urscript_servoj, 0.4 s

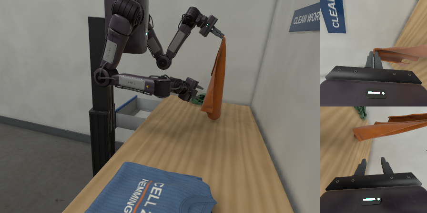R joints -23 -6 19 116 -66 -17 -77, 441 -98 1085, 67 67 -31, 34 9 93, 44. L joints 31 -4 -9 125 -62 -99 -23, 566 113 1376, 88 0 -47, -47 -1 -88, 3. Torso joints 941. Base. Camera 253 -1099 1372, -1 93 -36, 100 4 7
servoj([-0.3933, -0.1107, 0.3360, 2.0263, -1.1513, -0.3031, -1.3361]) # right
rq_move(154) # right
servoj([0.5329, -0.0743, -0.1537, 2.1878, -1.0792, -1.7338, -0.3952]) # left
rq_move(249) # left
set_torso([0.941])
set_base([0.000, 0.000, 0.0000])

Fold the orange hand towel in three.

servoj([-0.3908, -0.1163, 0.3247, 2.0246, -1.1424, -0.3164, -1.3426]) # right
servoj([0.5292, -0.0702, -0.1371, 2.1877, -1.0802, -1.7209, -0.4016]) # left
rq_move(255) # left
set_base([-0.046, -0.057, -0.1917])
